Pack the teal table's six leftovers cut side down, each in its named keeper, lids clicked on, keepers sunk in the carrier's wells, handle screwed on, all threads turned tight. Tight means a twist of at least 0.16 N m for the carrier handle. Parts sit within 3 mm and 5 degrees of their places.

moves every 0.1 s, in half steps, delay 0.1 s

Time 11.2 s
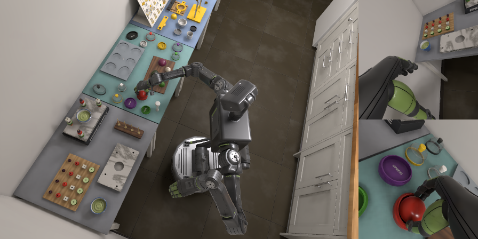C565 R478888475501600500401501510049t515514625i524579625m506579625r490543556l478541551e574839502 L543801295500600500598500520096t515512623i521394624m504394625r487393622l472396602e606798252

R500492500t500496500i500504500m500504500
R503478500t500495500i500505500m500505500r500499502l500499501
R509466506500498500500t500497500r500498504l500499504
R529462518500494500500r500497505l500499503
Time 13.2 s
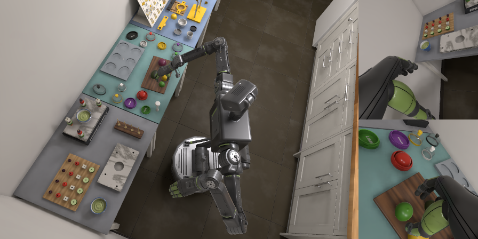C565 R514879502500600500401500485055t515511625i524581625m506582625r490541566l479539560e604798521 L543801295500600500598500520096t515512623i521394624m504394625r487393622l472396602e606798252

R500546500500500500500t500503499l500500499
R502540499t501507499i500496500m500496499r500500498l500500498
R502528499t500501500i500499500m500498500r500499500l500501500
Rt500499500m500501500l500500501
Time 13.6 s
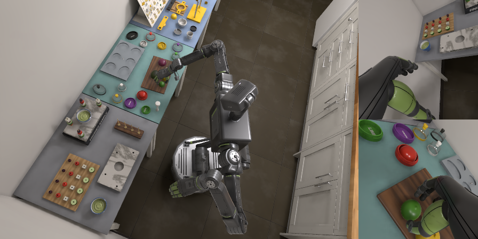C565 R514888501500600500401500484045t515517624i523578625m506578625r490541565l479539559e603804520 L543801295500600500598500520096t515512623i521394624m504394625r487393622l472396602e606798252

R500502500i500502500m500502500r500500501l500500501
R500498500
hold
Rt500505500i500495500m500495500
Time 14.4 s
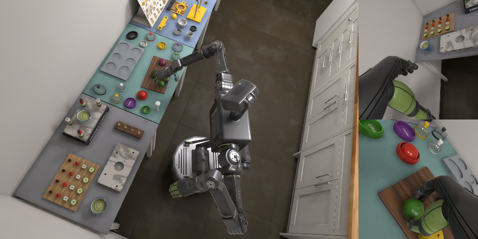C565 R514889501500600500401500484040t515519624i524574625m506575625r490540566l479539560e603804520 L543801295500600500598500520096t515512623i521394624m504394625r487393622l472396602e606798252

Ri500501500m500496500
Rt500504500i500498500m501500500
Rt500510498i500495499m500499499r500500498l500500498
Rt501515498i499493499m500497499r500500497l501500497
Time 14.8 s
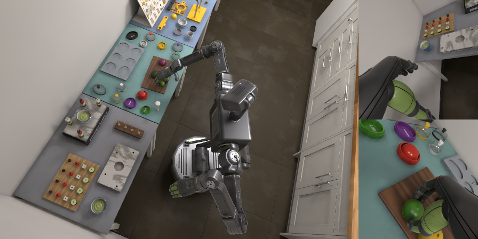C565 R514889501500600500401500484039t515519624i524574625m507574625r490540566l479539559e603804520 L543801295500600500598500520096t515512623i521394624m504394625r487393622l472396602e606798252

Rt501512498m499495499
Ri499494499m500494498r500500497l501501497
Ri500493499r500500497
R499494498t501511498m500494498l500500498
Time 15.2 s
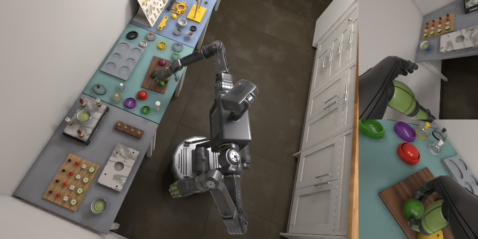C565 R514889501500600500401500484037t515521624i524573625m506573625r490540562l479540556e603804520 L543801295500600500598500520096t515512623i521394624m504394625r487393622l472396602e606798252

R496478491r500500497l500500498
R489458478
R477450452m500495499r500501497l500501498
R467456427
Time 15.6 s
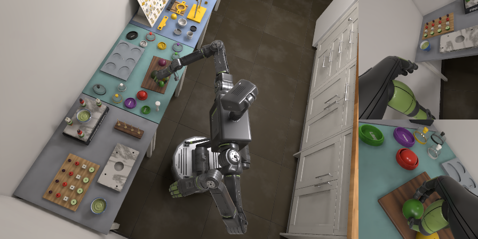C565 R512882496500600500401500484036t515521624i524573625m506573625r491540559l479540553e603804520 L543801295500600500598500520096t515512623i521394624m504394625r487393622l472396602e606798252

R459468413
R456480408i499494499r499501498l500501498e454584482
R453488405e443584475
R453492405
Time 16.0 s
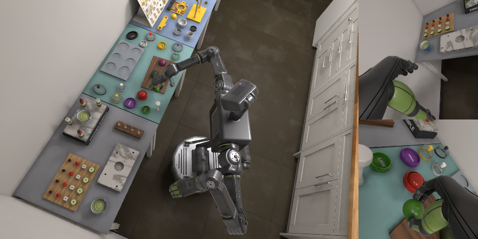C565 R502877477500600500401500484036t515521624i524573625m506573625r490541557l478541551e594820517 L543801295500600500598500520096t515512623i521394624m504394625r487393622l472396602e606798252

R454494407
R456494408r500502499
R454496407
R457500410501500502500
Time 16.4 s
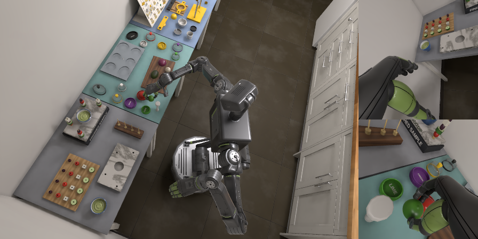C565 R492876457500600500401500484036t515521624i524573625m506573625r490543556l478541551e578836506 L543801295500600500598500520096t515512623i521394624m504394625r487393622l472396602e606798252

R466504425
R479508448
R491506474
R498500494
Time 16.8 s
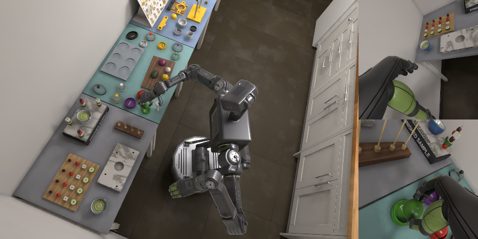C565 R487878444500600500401500484036t515521624i524573625m506573625r490543556l478541551e569842498 L542801294500600500598500520096t515512623i521394624m504394625r487393622l472396602e606798252

hold
R501498502
R501500502
R501510504
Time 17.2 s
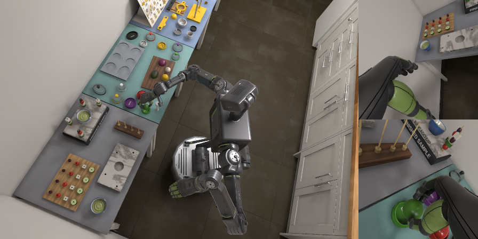C565 R487878444500600500401500484036t515521624i524573625m506573625r490543556l478541551e569842498 L543801295500600500598500520096t515512623i521394624m504394625r487393622l472396602e606798252

R502520509
R502532509
R502538503
R503534500
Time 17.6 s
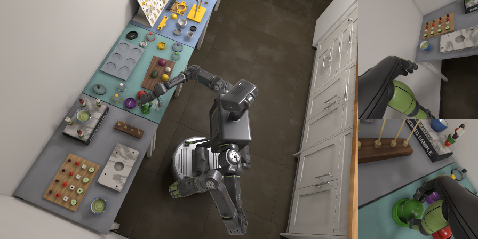C565 R486884446500600500401500484036t515521624i524573625m506573625r490543556l478541551e571844497 L543801295500600500598500520096t515512623i521394624m504394625r487393622l472396602e606798252

R503524500
R503514500t502511498
hold
hold
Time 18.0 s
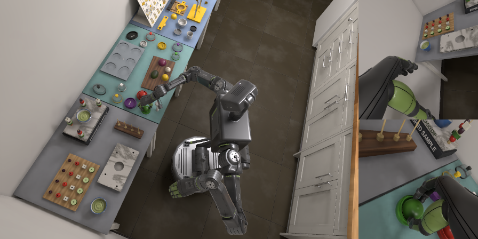C565 R487888445500600500401500484036t516521624i524573625m506573625r490543556l478541551e572845497 L543801294500600500598500520096t515512623i521394624m504394625r487393622l472396602e606798252

hold
R500498500
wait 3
R500496500t501506499i500497499m500497499
Rt500501500i500499500m500499500
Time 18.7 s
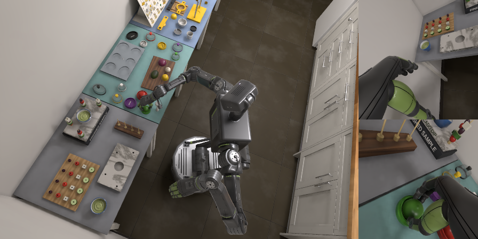C565 R486888445500600500401500484036t516521624i524573625m506572625r490543556l478541551e571845497 L543801294500600500598500520096t515512623i521394624m504394625r487393622l472396602e606798252

R503496500500498500500t500498500i500502500m500502500
R504492502t500496500i500504500m500505500
R502478503t500491500i500510500m500510500r500499502l500499501
R504466509i500508500r500496503l501497503
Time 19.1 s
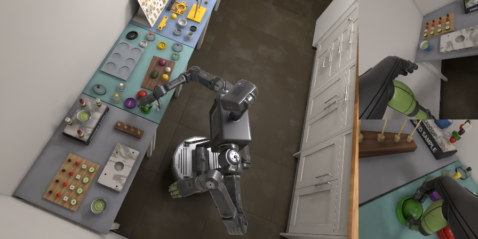C565 R487887445500600500401500484042t516518624i524576625m506576625r490543556l478541551e571844497 L543801294500600500598500520096t515512623i521394624m504394625r487393622l472396602e606798252

R515466534500498500500t499495500m500505500r500499505l500498505
R529472558500494500500r500499504
R539478578499492498500r500500507l500500503
R544484587497492500500r500499505l500501503e563438560
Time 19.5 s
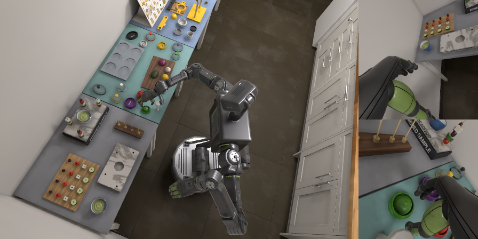C565 R490880454500600500402500481056t515511624i524582625m507582625r490541561l478539556e578837506 L542801294500600500598500520096t515512623i521394624m504394625r487393622l472396602e606798252

R546488593500490500500r500500504
R546488593500490500500l501500502
R543488593500492500500r500500501
R543490593500492500500l501500501
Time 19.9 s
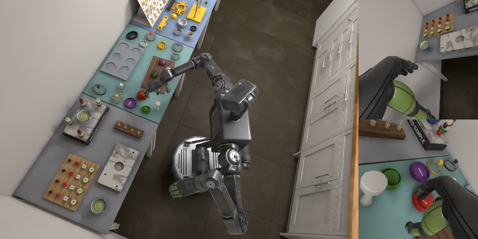C565 R500878474500600500403500474056t515511624i524582625m507582625r490541566l478539558e593821517 L543801295500600500598500520096t515512623i521394624m504394625r487393622l472396602e606798252

R543492590499490498500l500500501
R544492592499490498500
R543492593500492500500
R543492593500492500500
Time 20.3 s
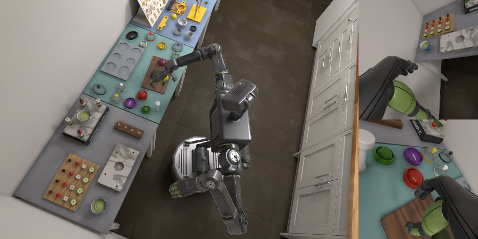C565 R509876494500600500406500467056t515511624i524582625m507582625r490540566l478539559e602803520 L543801295500600500598500520096t515512623i521394624m504394625r487393622l472396602e606798252

R543494590500492500500
R542494589500492500500
R534500572500492500500
R523506550
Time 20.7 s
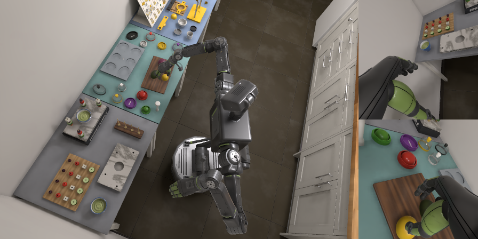C565 R518876513500600500408500461056t515511624i524582625m507582625r490540566l478539559e606793520 L543801295500600500598500520096t515512623i521394624m504394625r487393622l472396602e606798252

R512506523
R505502506
hold
hold
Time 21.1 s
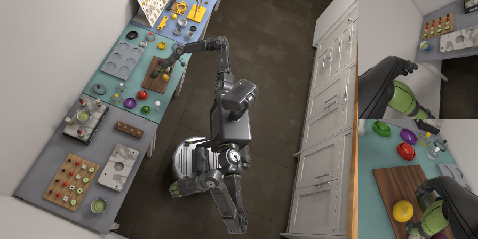C565 R520877518500600499408500460056t515511624i524582625m507582625r490540566l478539559e607793520 L543801295500600500598500520096t515512623i521394624m504394625r487393622l472396602e606798252

hold
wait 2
R500500497
hold
hold
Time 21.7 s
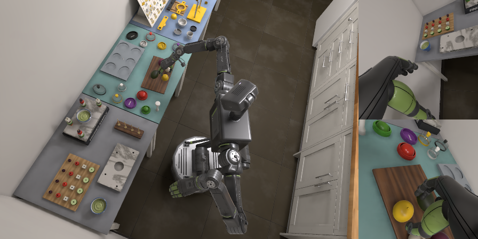C565 R520877518500600499408500460056t515511624i524582625m507582625r490540566l478539559e607793520 L543801295500600500598500520096t515512623i521394624m504394625r487393622l472396602e606798252

hold
R498510494
R497524490
R500540493502500499500
R500546500
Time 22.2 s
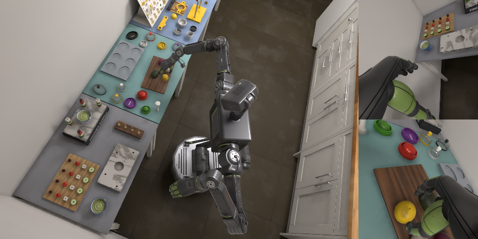C565 R520881516500600500409500460056t515511624i524582625m507582625r490540566l478539559e605796521 L543801295500600500598500520096t515512623i521394624m504394625r487393622l472396602e606798252

R500542500
R500528500
R502512499
R500502497501500502500
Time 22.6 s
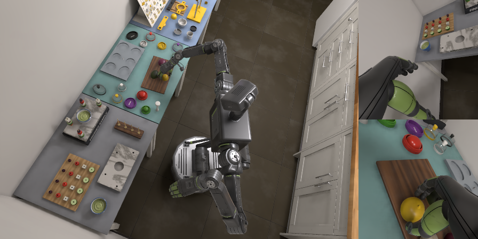C565 R520889517501600500408501460056t515511624i524582625m507582625r490540566l478539559e604801521 L543801295500600500598500520096t515512623i521394624m504394625r487393622l472396602e606798252

hold
hold
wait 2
R500498500500498500500t500505500i500495500m500495500
hold
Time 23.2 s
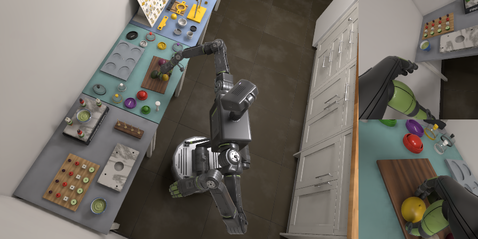C565 R520889517500600500409500460056t515511624i524582625m507582625r490540566l478539559e604801521 L543801295500600500598500520096t515512623i521394624m504394625r487393622l472396602e606798252

R502496499t500505500i500495500m500495500
Rt500504500i500495500m500495500
Rt500499500i500495500m500498500
R500498500t500503500i499499500m500499500
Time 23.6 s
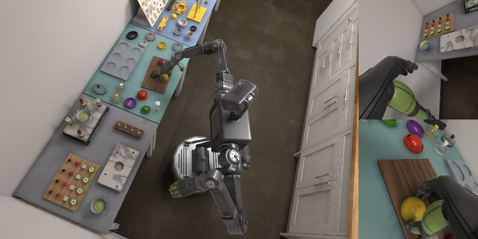C565 R520889517500600500409500459047t515515625i524577625m506577625r490540566l478539559e604800521 L543801295500600500598500520096t515512623i521394624m504394625r487393622l472396602e606798252

Rt501509499i499499500m500498499r500500498l501500498
Rt501514498i499497499m500496498r500500497
Rt501512498l501500497
Rt500512498i500493499m500493499r500500497
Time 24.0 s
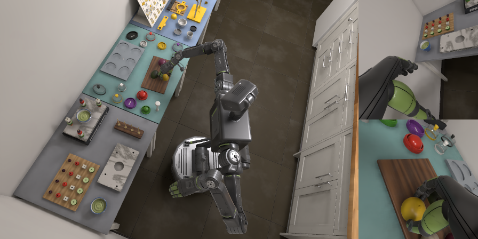C565 R520889517500600500409500459045t515517624i524577625m506577625r490540564l479539558e604801521 L543801295500600500598500520096t515512623i521394624m504394625r487393622l472396602e606798252

Rr500500497l501500498
R502496499500498500500r500500497l500500498
R508486497500492500500r500500497l500500498
R514472495500484500500
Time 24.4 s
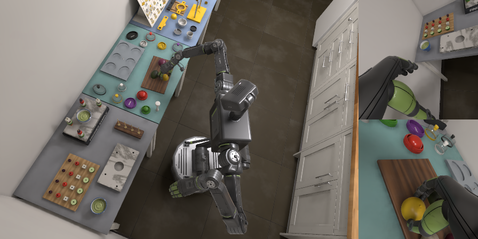C565 R520889517500600500409500458044t515517624i524576625m507576625r490540561l479539555e604800521 L543801295500600500598500520096t515512623i521394624m504394625r487393622l472396602e606798252

R521460494500474500500r500501497l500501498
R527452492500466500500
R528448491499464498500
R526450491499466498500t501511499r499501498l500501498
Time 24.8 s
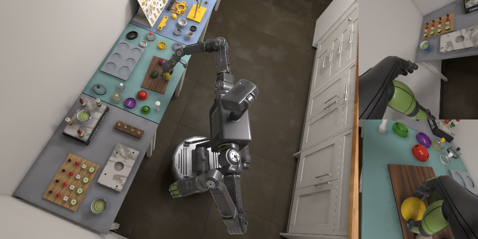C565 R525880515500600501420500440044t515517624i524576625m507576625r490541558l479540553e607793520 L543801295500600500598500520096t515512623i521394624m504394625r487393622l472396602e606798252

R524462492500474500500
R520476493498482501500
R512490496r500502499l500501499
R504496499499498498500
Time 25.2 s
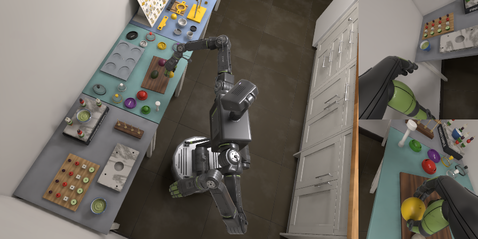C565 R530873514499600500432499427044t515517624i524576625m507576625r490541556l478541551e609790520 L543801295500600500598500520096t515512623i521394624m504394625r487393622l472396602e606798252

hold
hold
hold
B501495500
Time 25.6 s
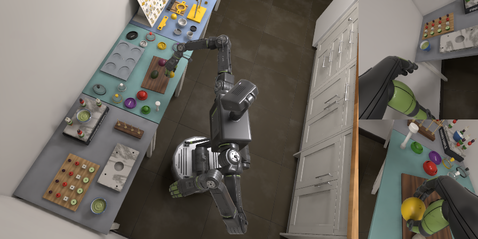C565 R530873514500600500432500427044t515517624i524576625m507576625r490543556l478542551e608790520 L543801295500600500598500520096t515512623i521394624m504394625r487393622l472396602e606798252

B504487500
B507478500
R498504507 B509469499
B511461499
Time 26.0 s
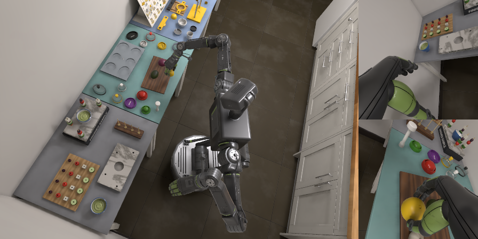C565 R529872520500600500432500427044t515517624i524576625m507576625r490543556l478542551e606790529 L541801300500600501598500520096t515512623i521394624m504394625r487393622l472396602e603797261

B513454499
B515448499
B516444499
B516441499
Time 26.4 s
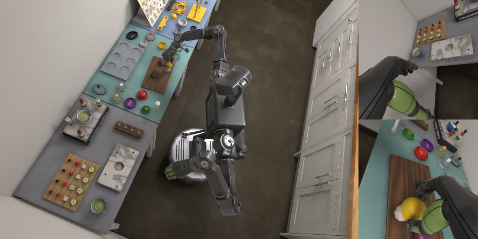C565 R523873541500600500432500427044t515517624i524576625m507576625r490543556l478542551e601790550 L535801322500600500598500519096t515512623i521394624m504394625r487393622l472396602e597798283

B517439499
B517439499
B517440499
B516443499
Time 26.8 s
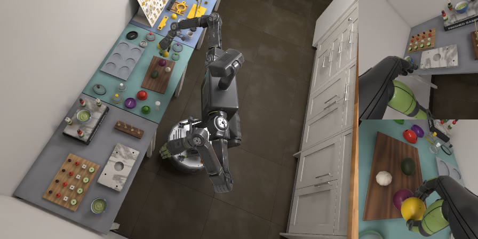C565 R516873568500600500431500427044t515517624i524576625m507576625r490543556l478542551e594790577 L528801349500600500598500519096t515512623i521394624m504394625r487393622l472396602e590798309

B515447499
B514452499
B512458499
Rt502512498 B510465500
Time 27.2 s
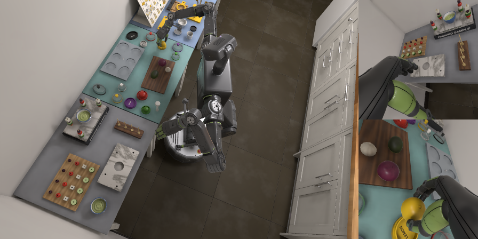C565 R511873591500600499431500427044t515517624i524576625m507576625r490543556l478542551e589790598 L521801372500600500598500519096t515512623i521394624m504394625r487393622l472396602e584798331

B508474500
B505483500
B502491500
hold
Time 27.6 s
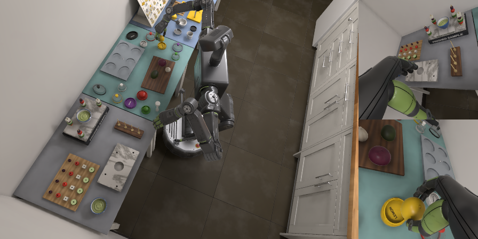C565 R508874601500600499431500427044t516517624i524576625m507576625r490543556l478542551e587790607 L518801383500600500598500519096t515512623i521394624m504394625r487393622l472396602e582798339

hold
hold
hold
hold
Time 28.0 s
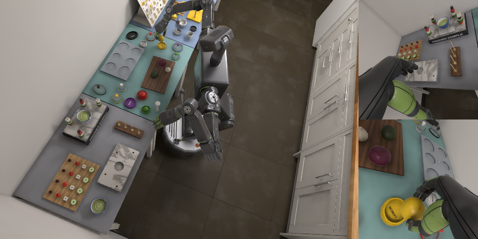C565 R508873601500600500431500427044t516517624i524576625m507576625r490543556l478542551e587790607 L519801382500600500598500519096t515512623i521394624m504394625r487393622l472396602e582798339

hold
hold
hold
R508502491500492500500
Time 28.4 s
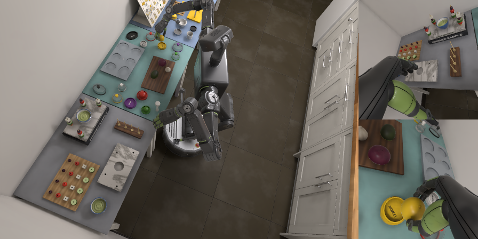C565 R508873601500600499431500427044t516517624i524576625m507576625r490543556l478542551e587790607 L519801382500600500598500519096t515512623i521394624m504394625r487393622l472396602e582798339

R515506486500482500500
R515516486500482500500
R510520490500486500500
R507514492500492500500
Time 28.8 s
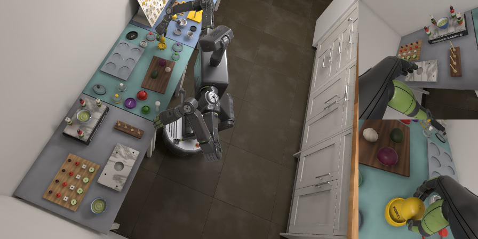C565 R511876599500600500439500421044t516517624i524576625m507576625r490543556l478542551e586792607 L519801382500600500598500519096t515512623i521394624m504394625r487393622l472396602e582798339

R502504496t500511498
hold
hold
R502510496502500499500
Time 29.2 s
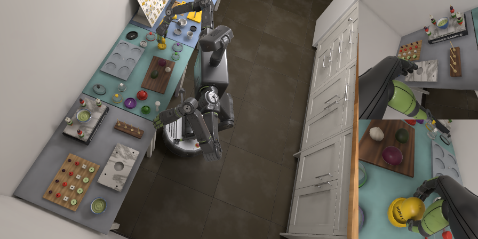C565 R511877599500600500441500419044t515517624i524576625m507576625r490543556l478542551e586792607 L519801382500600500598500519096t515512623i521394624m504394625r487393622l472396602e582798339

R503522490
R502536493
R500542497501500502500
R500538500
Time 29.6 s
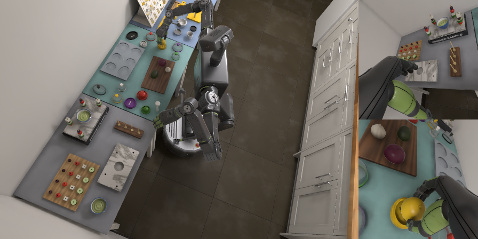C565 R511883597500600500441500419044t515517624i524576625m507576625r490543556l478542551e584796607 L519801382500600500598500519096t515512623i521394624m504394625r487393622l472396602e582798339

R500526500
R502512499
hold
hold
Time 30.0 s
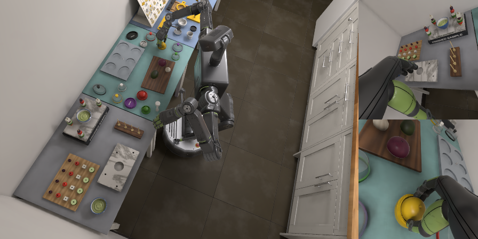C565 R511888597500600500441500419044t515517624i524576625m507576625r490543556l478542551e583798607 L519801382500600500598500519096t515512623i521394624m504394625r487393622l472396602e582798339

hold
hold
R498496501
hold
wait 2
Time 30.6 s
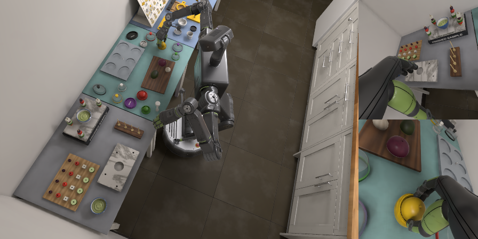C565 R511888598500600501441500419044t515517624i524576625m507576625r490543556l478542551e583798607 L519801382500600500598500519096t515512623i521394624m504394625r487393622l472396602e582798339

R499498498500498500500t500506500i500497500m500497500
R499496498t501500500i500499500m500499500
Rt500498500i500502500m500502500
R502494499t500496500i500504500m500504500
R502480496i500505500m500505500
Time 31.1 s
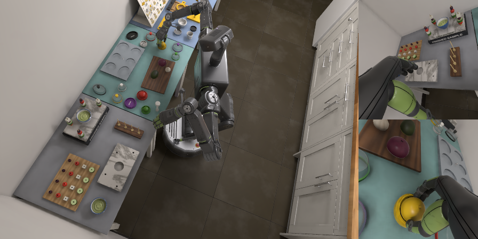C565 R511888598500600501442500419048t516514624i524577625m507577626r490543556l478542551e583798607 L519801382500600500598500519096t515512623i521394624m504394625r487393622l472396602e582798339

R503466490500498500500r500499501l500499501
R507462470500490500500r500499502
R512470443499480498500r500498506l501498505
R516476422499472498500r500499504l501499504
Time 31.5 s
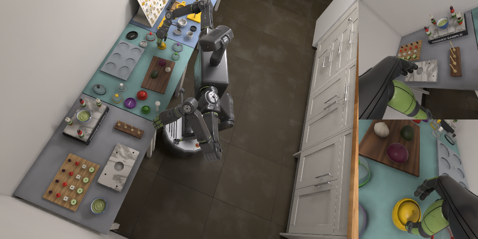C565 R512882593500600501446500416054t515512624i524581625m507581626r490542557l478541552e585793607 L519801382500600500598500519096t515512623i521394624m504394625r487393622l472396602e582798339

R521480412500466500500i499500500r500497505l501498506
R523484408500466500500r500498503
R522486406497466500500r500499503l500499504
R522488406497466500500r500500502
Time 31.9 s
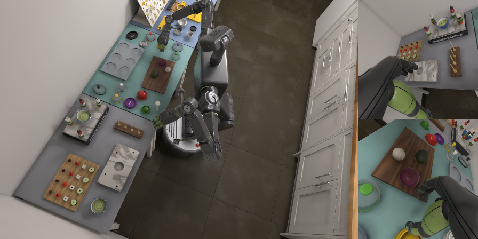C565 R517878575500600501468501405054t515512624i523582625m507582626r490539563l479539558e585793607 L519801382500600500598500519096t515512623i521394624m504394625r487393622l472396602e582798339

R520488407497466500500
R522488406499466498500r500501502
R520488407499466498500
R520490407498466501500
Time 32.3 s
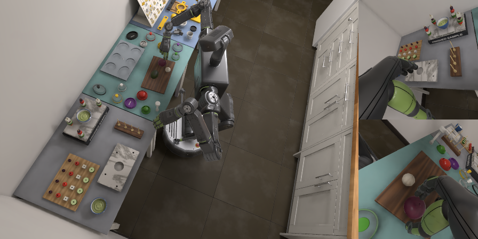C565 R521876554500600501493501400054t515512624i523582625m507582626r490540565l478539560e582801607 L519801382500600500598500519096t515512623i521394624m504394625r487393622l472396602e582798339

R521494412498466501500
R519500428499474498500
R511504449499486498500
R505504474500494500500
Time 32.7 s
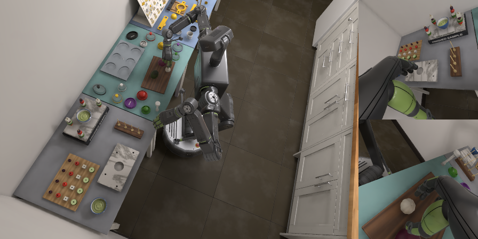C565 R525875537500600500514500401054t515512624i523582625m507582626r490540566l478539560e575813606 L519801382500600500598500519096t515512623i521394624m504394625r487393622l472396602e582798339

hold
hold
hold
hold
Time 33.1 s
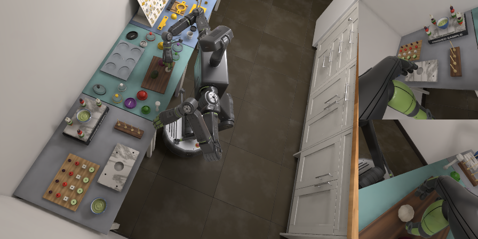C565 R526876535500600501516501401054t515512624i523582625m507582626r490540566l478539560e575814606 L519801382500600500598500519096t515512623i521394624m504394625r487393622l472396602e582798339

hold
R503500500
hold
R500500500
R500500500
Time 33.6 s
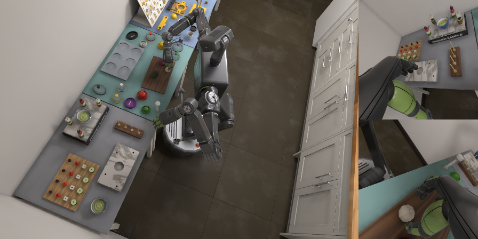C565 R526876535500600501516501401054t515512624i523582625m507582626r490540566l478539560e575814606 L519801382500600500598500519096t515512623i521394624m504394625r487393622l472396602e582798339

hold
R500500500t500504500i500496500m500496500
R494510499497500500500t500505500i500498500m499497500
R492524499t500504500i500497500m500497500
R494538499t500504500i500498500m500498500
